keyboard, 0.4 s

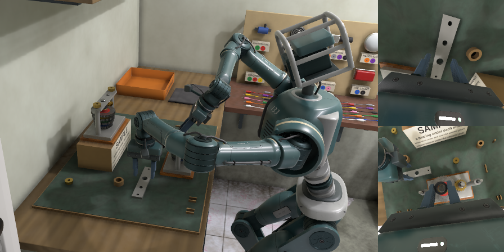R 27 651 1219, -55 83 8, 14 0 99, 29. L -99 770 1093, -1 100 0, -99 -1 14, 50. Base. Camera 825, 4 46 89, 100 -8 0

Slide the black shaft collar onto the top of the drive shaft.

R> a1 f8 x29
